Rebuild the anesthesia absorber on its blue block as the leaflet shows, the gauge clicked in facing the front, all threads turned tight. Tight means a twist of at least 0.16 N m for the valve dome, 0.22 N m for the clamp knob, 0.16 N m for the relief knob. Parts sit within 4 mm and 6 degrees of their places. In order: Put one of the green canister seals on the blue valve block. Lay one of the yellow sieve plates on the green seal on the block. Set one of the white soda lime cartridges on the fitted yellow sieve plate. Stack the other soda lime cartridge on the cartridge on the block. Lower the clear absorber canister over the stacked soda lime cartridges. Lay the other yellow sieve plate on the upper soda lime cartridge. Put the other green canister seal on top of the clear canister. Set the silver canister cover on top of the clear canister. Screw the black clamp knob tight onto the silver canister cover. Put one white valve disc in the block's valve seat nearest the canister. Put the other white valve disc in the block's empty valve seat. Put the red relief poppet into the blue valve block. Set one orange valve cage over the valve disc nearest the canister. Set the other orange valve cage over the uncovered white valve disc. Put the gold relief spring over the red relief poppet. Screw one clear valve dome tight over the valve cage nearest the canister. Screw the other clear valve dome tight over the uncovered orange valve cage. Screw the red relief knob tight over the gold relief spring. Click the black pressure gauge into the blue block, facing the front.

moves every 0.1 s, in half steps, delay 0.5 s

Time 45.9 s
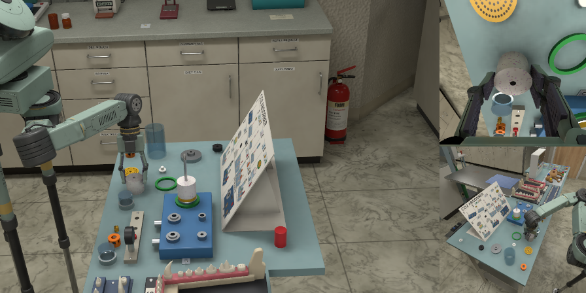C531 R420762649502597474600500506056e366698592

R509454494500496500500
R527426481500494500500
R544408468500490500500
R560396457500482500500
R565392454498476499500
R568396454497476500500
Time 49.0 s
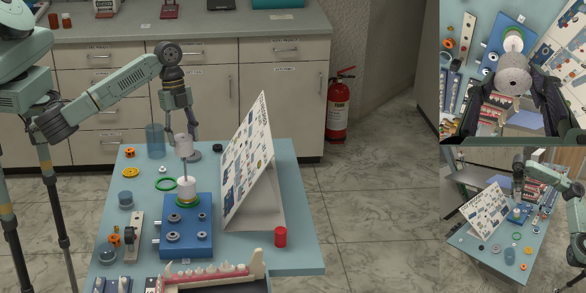C531 R465709618512597477588501548055e380686602

hold
hold
R500518500
R500538500
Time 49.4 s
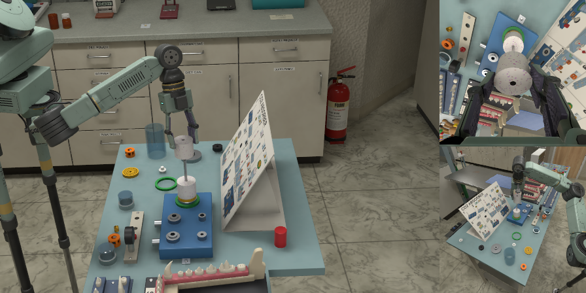C531 R465711618512597477588501548055e380687602

R500558500
R500566500
R500566500
R500556500
R500542500
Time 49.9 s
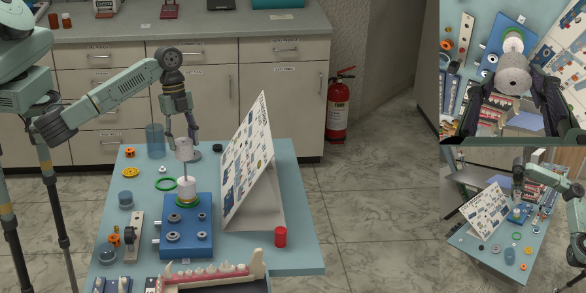C531 R465713618512597477588500548055e380688601

R499528502
R499520502
R500516500
R500510500
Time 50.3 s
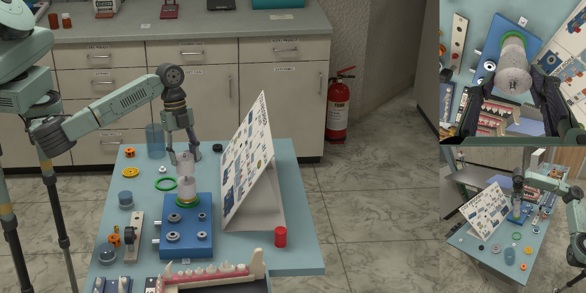C531 R465726618512597477588501548055e379694598

R500504500
hold
hold
R500500500500500500511
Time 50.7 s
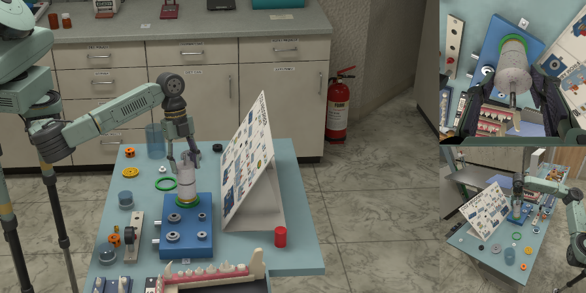C531 R465732618512597477588500548055e378698596

hold
hold
hold
hold
hold
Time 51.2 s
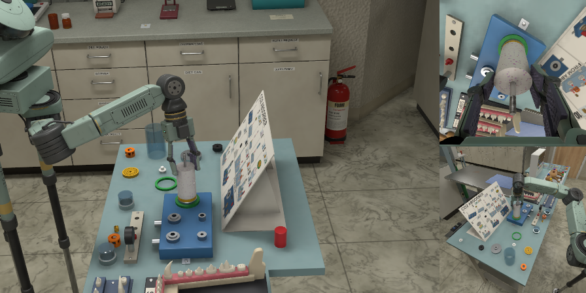C531 R465733618512597477588500548055e378698596

R499490502
R495470506e504490505
R491452518500498500500e504482508
R485444534500496500500
R473456559500492497500
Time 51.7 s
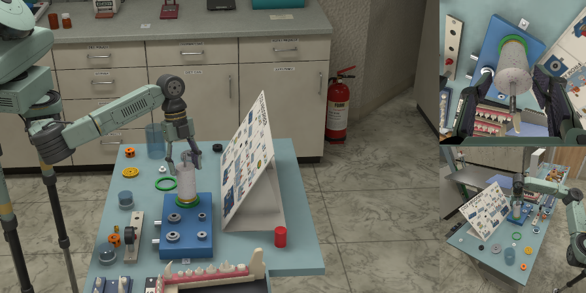C531 R465733618512597477588500548067e378698596

R458480591498484493500
R449500614496476492508
R447512620496472492500
R446516625496470492500
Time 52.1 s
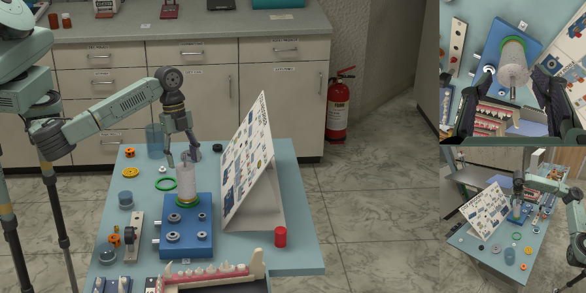C531 R463726621513597477587500549067e378696597

R444518623495472494500
R447518623495474494506
R448518621496476495500
R446520625495476494500
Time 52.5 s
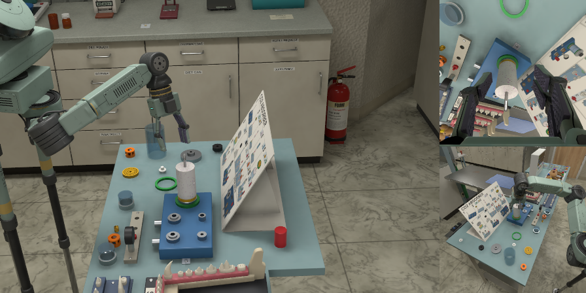C531 R455723640520595477580497559069e377692598

R445520622495476494500
R444520623492472491507
R447522620489466492500e587482581
R451524611489470492500e592492587
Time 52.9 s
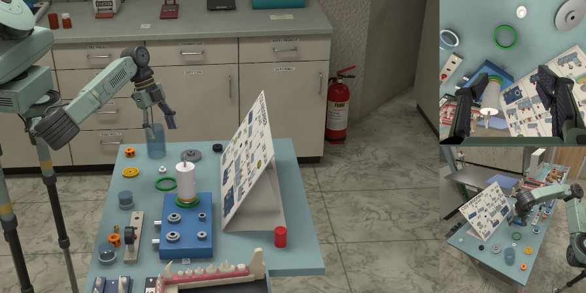C531 R443726665530593477567496574080e380689601

R459528597494482495500e589504588
R471528568498492499500e565508570
R483528540500496500500e540510543
R491522518500496500500
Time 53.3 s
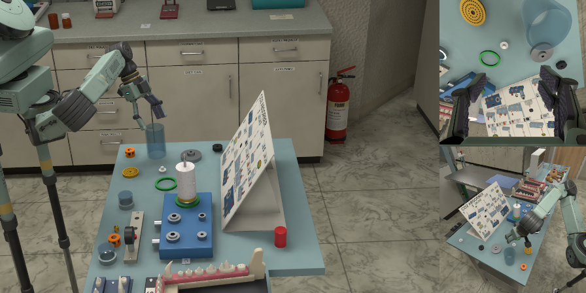C531 R432730690540589478552498585087e391681612

hold
hold
hold
R510516497
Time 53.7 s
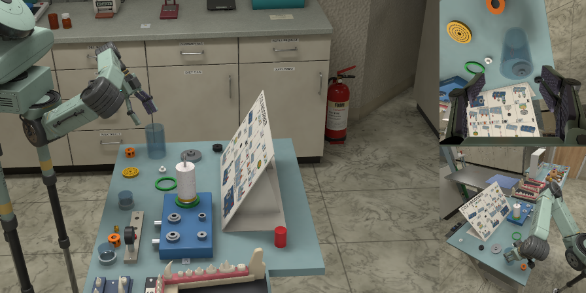C531 R425735707545587479542500591088e408681630

R516532495
R520542493
R519540492
R518536493
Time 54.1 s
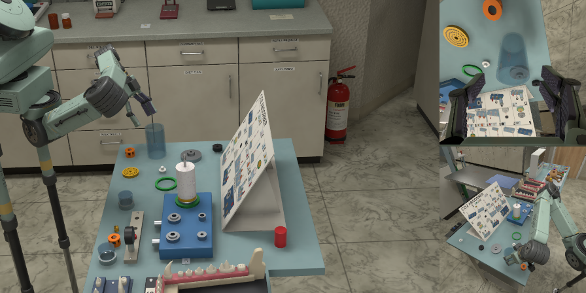C531 R424738709546587480540500591088e411681632

R516530492
R513526492
R512524494
hold
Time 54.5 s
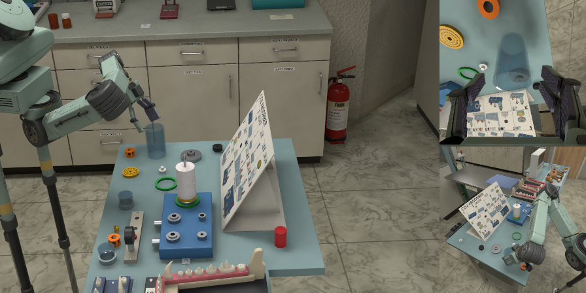C531 R427744708546587480540500591087e412683631

R503506500
R500500500
R500500500500500500478
hold
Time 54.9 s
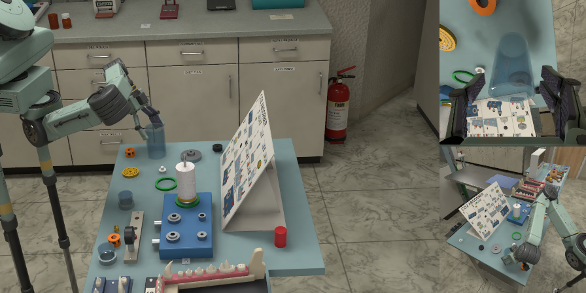C531 R430750706546587480540500592088e413687630

hold
hold
hold
hold
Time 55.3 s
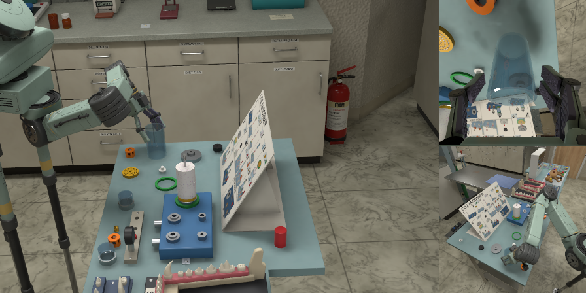C531 R431752706546587480540500592088e413687629

hold
hold
hold
hold
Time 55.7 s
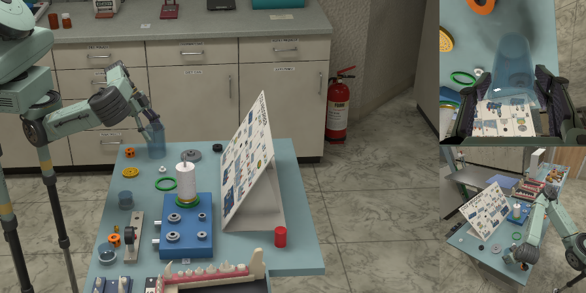C531 R431752706546587480540500592069e413687629

R502480494
R506458485
R515436456
R526426429
R534422408e432524414
R536426399
R540428395
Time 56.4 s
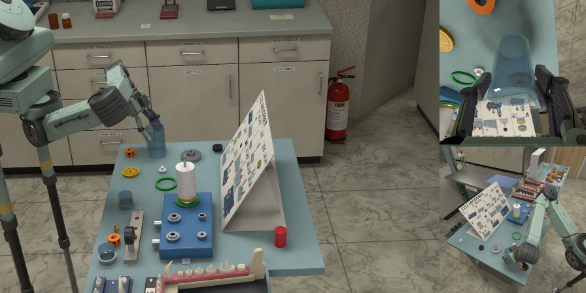C531 R431750706546587480540500592069e412687629

R538430396e411496442
R539428392e409490451
R538428393
R540430395
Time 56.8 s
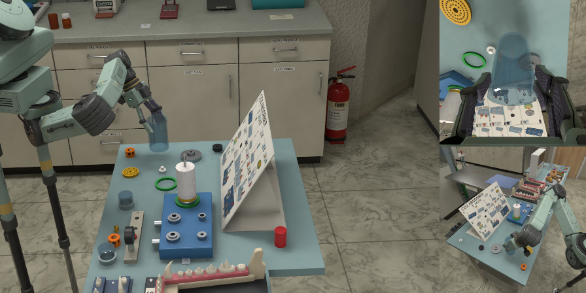C531 R435736693545587480540500592069e401689615

R541432393e437488480
R539432392e438478489
R539430389
R541438393
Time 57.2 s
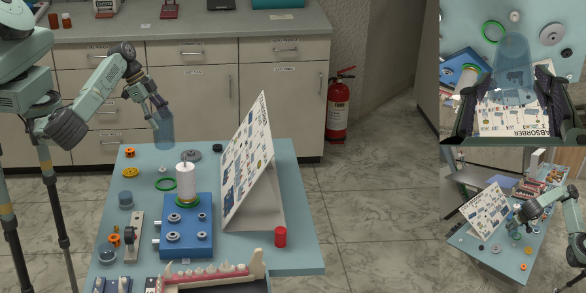C531 R444721671545587480540500592069e384691602

R542446391
R539462392
R535488404
R522532444
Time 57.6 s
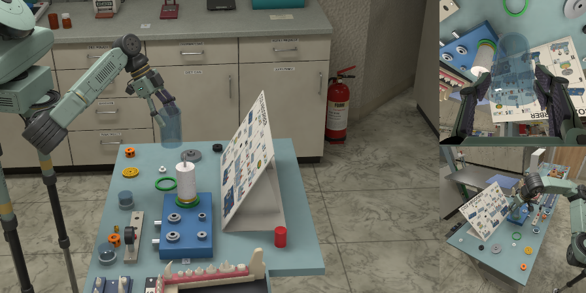C531 R452706648545587480540500592069e372690597

R510564480
R502564501
R499546504
R499522504
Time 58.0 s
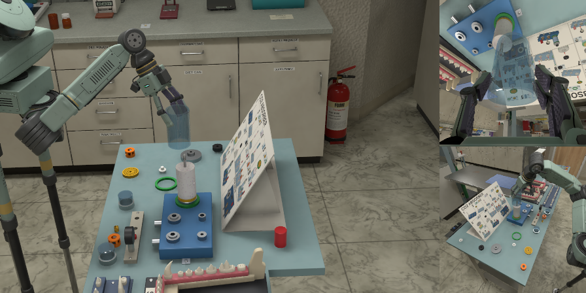C531 R460695625545587480540500592069e368690596

hold
hold
hold
R500502500
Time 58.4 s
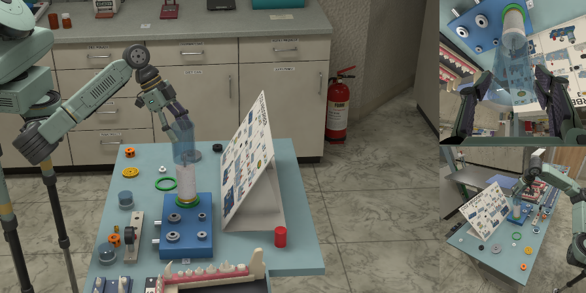C531 R463705618546586479540501591069e366697593

R500506500
R500508500
R500508500
R500508500
R500508500
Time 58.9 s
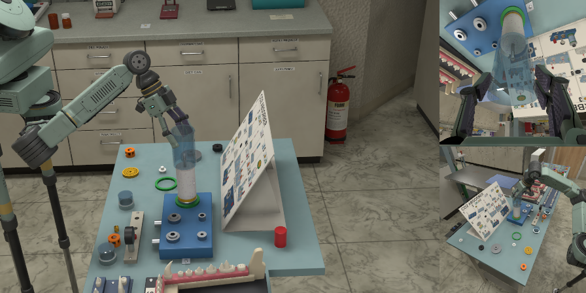C531 R463708618546587480540500592069e366698592

R500508500
R498508499
hold
R500502500
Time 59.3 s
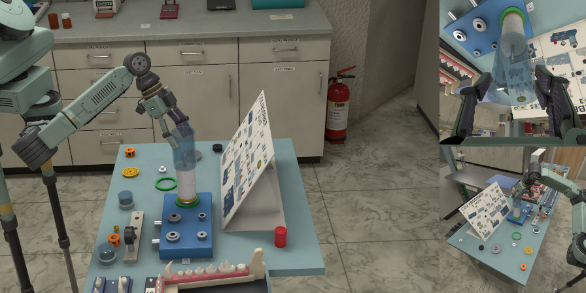C531 R463709618546587480540500592069e366699592

hold
hold
hold
R499520502
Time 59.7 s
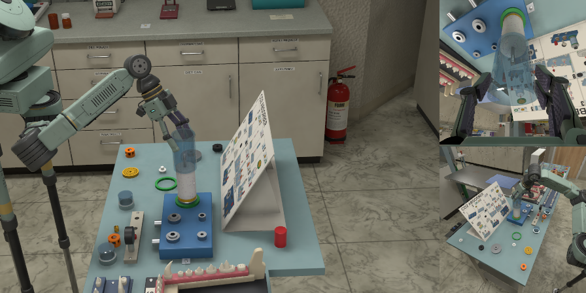C531 R463711618546587479540500592069e365700591

R499546502
R500570500
R500578500e491548486
R500580500e492550487
R498572499
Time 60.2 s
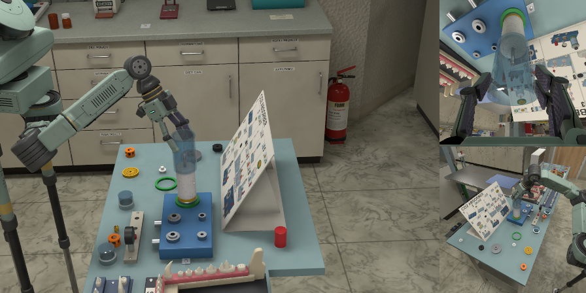C531 R463712618546587480540500592069e365700591

R498556499
R499538502
R500526500
R499522502
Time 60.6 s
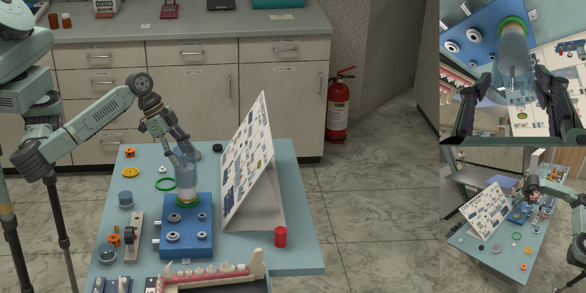C531 R463726618546586480540500592069e364707589

R500512500
R500504500
hold
hold
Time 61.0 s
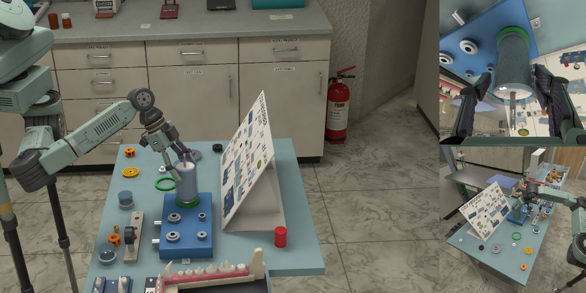C531 R463737618546587479540500591069e362714587

R500500500500500500511
hold
hold
hold
hold
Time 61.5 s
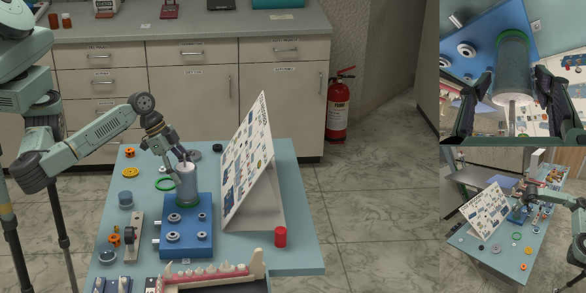C531 R463740618546587480540500592069e361716587

hold
R496490502
R486474505
R477456510
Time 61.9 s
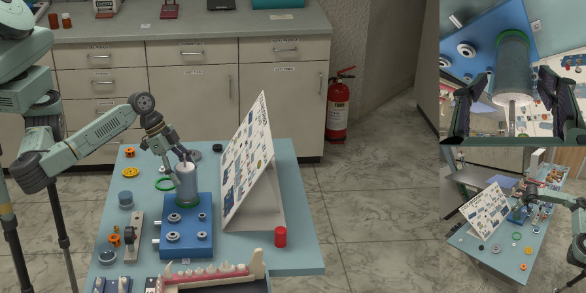C531 R463740618546587479540500592080e361716587

R470446513
R464448521502504501500
R457456530506512502500
R452478544510522503500e492466507
R450508553514530505500e486456509
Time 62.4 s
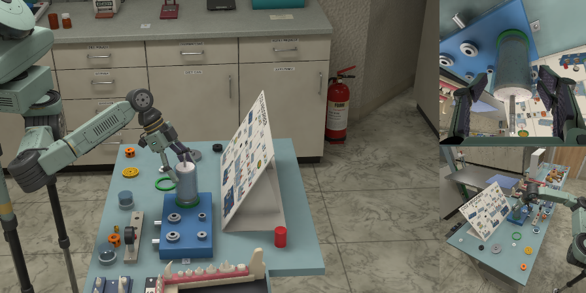C531 R461736619546587479540500591080e361715587

R452526557518542506500e493454512
R456530552521554508500
R457534553523562510500
R455540556523566510500
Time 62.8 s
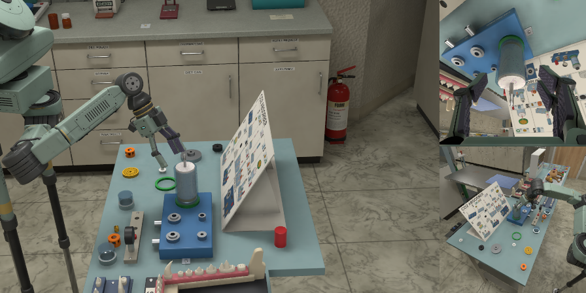C531 R453726624544587479545498589080e358708588

R449544564520566507500
R443550572517566508500
R439554577513568510500e545482517
R442552574510568510500
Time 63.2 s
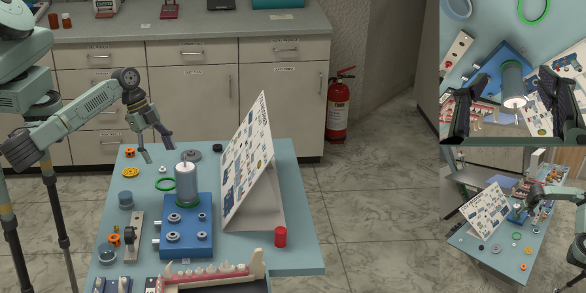C531 R443731635533592478572490569080e358700590

R448548566508568509500
R454542558507570508500e545476527
R461536551502566507495e554500518
R465536546500562507500e559516515
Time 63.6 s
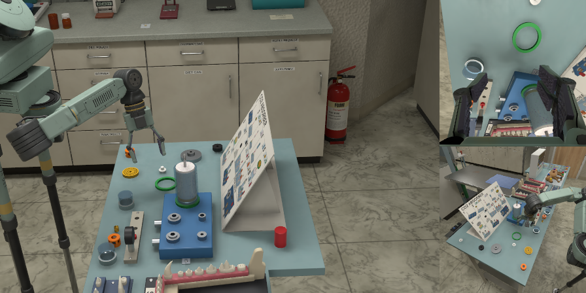C531 R432741649517596478596489526080e363693593

R466540545500550507500e551512516
R463544545499532504500e545510514
R468544539499518502500e546528509
R481538526500512500500e538538503
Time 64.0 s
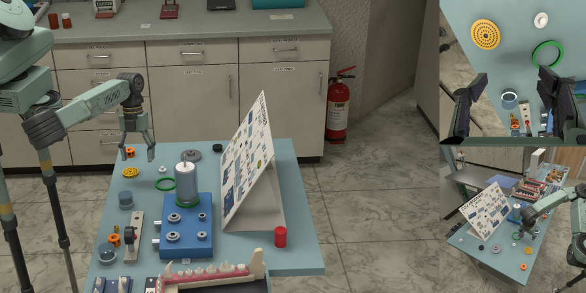C531 R423749661503597478598493484080e372688598

R493524512502510501500
R498510503
hold
R500500500500500500500
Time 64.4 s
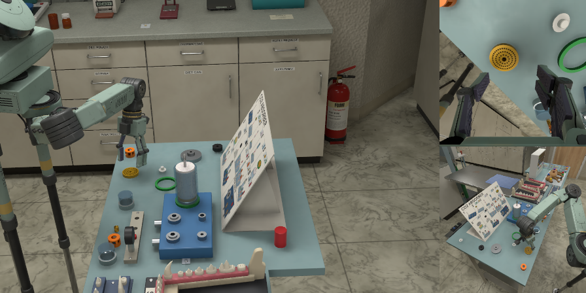C531 R414759672490597478586497449075e384690602

hold
hold
R500512497
R496526495
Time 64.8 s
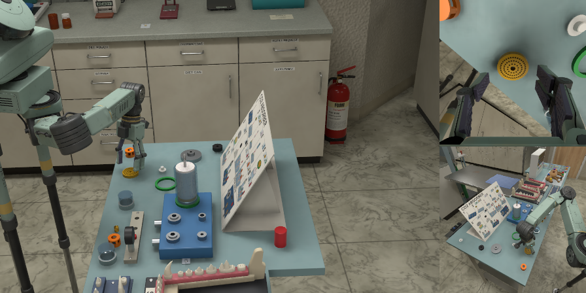C531 R412763674488597479583498444075e389695603

R496530495
R496524495
R498514496
hold
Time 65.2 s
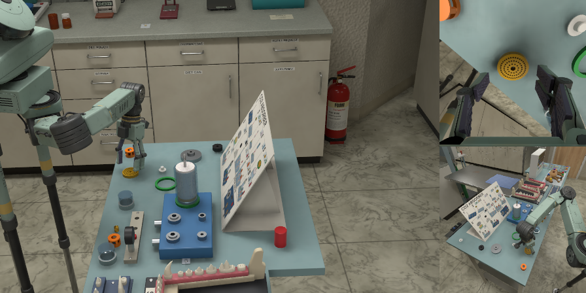C531 R412763674488597479583498444075e389695603

hold
R500500500500500500476
hold
hold
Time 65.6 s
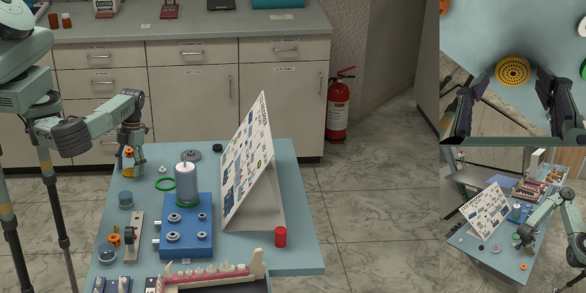C531 R412769673488597479583498444075e389697602

hold
hold
hold
hold
hold
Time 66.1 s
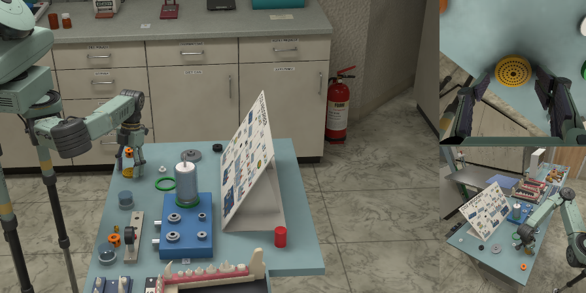C531 R411769673488597479583498444071e389698602

hold
hold
R504482498500498500500
R508460493500496500500
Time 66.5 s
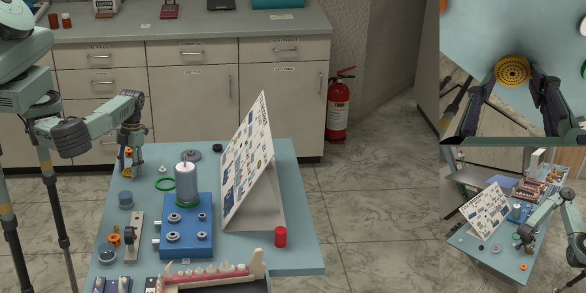C531 R411769673488597479583498444055e389698602

R524438475500494500500
R540426457500490500500
R555416441499476502500
R560416435499462502500
R564416433498458499500e472492491
R565418431498464499500e467470500
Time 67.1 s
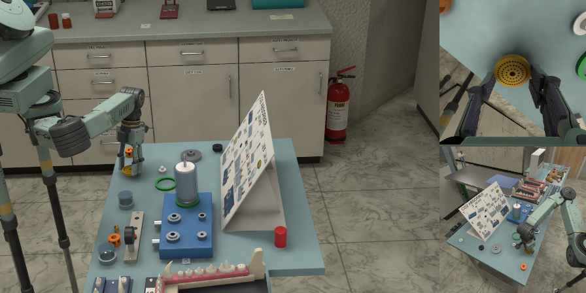C531 R412765672489597479584497445055e387696601

R565420431497468500500e476468505
R565420431498468499500
R566422430498468499500e487474508
R568424426498466499500e488466513
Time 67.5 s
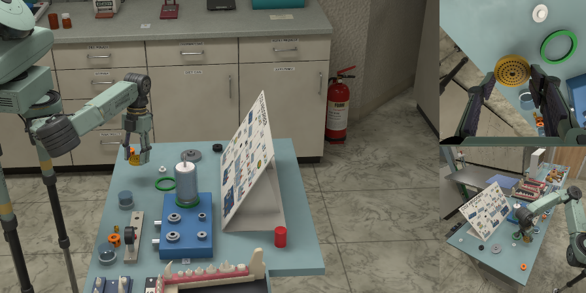C531 R422749662492597478591498459055e380695598

R568428426498468499500e500476513
R572432424498470499500
R572444424498474499500
R572458424497474498500
